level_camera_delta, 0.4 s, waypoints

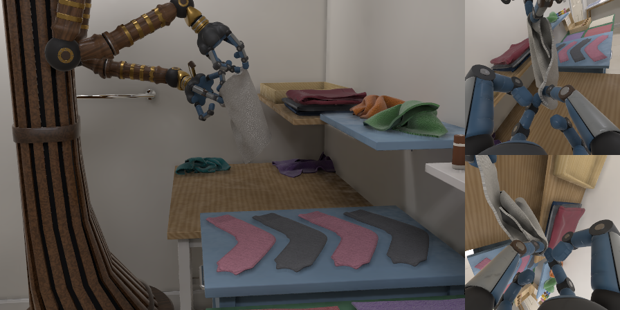R 27 69 1794, 68 73 -2, 60 -58 -55, 3, tips 0 -8 178, 34 0 132, 3 15 180, -34 0 133. L -40 195 1937, 68 28 -68, -60 -31 -73, 0, tips 0 9 178, 34 0 132, 0 -11 179, -34 0 132. Camera 1282, 0 20 98, 100 1 0

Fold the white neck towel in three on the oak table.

R496527488513499496497t500504497i500500500m497490496r500500500 L499453522498499524499t500496497i500500500m500506497r500500501
